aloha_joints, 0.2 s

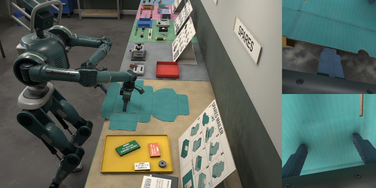R joints 92 12 -114 69 -71 74 -128, 499 -59 16, -17 0 -99, -1 -100 0, 85. L joints 73 30 -103 133 -147 92 107, 359 65 31, 53 -4 -85, 0 -100 4, 0. Torso joints 350. Base. Camera 691 -1364 944, -6 84 -54, 100 7 0
[1.275, 0.515, -1.793, 2.322, -2.559, 1.610, 1.876, 0.00, 1.602, 0.209, -1.996, 1.199, -1.232, 1.300, -2.234, 0.77, 0.350, 0.000, 0.000, 0.000]

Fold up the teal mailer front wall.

[1.342, 0.570, -1.730, 2.282, -2.468, 1.504, 1.811, 0.00, 1.583, 0.201, -2.002, 1.181, -1.235, 1.295, -2.252, 0.77, 0.349, 0.000, 0.000, 0.000]
